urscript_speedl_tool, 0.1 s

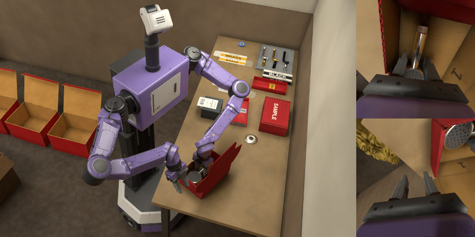R 49 1320 772, 30 91 -27, 68 0 73, 40. L 151 1418 930, 1 100 0, 73 0 -68, 42. Base. Camera 1440, 2 74 67, 100 -2 0

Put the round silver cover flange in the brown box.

speedl(in_tool([0.000, 0.000, 0.000, 0.00, 0.00, 0.00]), a=5) # right
rq_move(146) # right
speedl(in_tool([0.002, 0.000, -0.122, 0.00, 0.00, 0.00]), a=5) # left
rq_move(142) # left
set_base([0.000, 0.000, 0.00])
